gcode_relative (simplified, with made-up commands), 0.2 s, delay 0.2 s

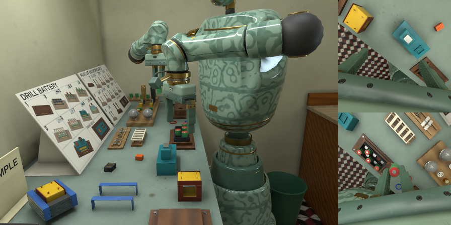R 355 -113 1024, 10 11 -99, 45 -89 -5, 21. L 449 219 960, 0 0 -100, 0 -100 0, 110. Base. Camera 789 810 1198, -44 -85 -29, -88 47 -3

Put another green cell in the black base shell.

T1 G91 G1 X-14.2 Y28.1 Z-19.4 A0.2 B-1.6 C8.0 S0.0
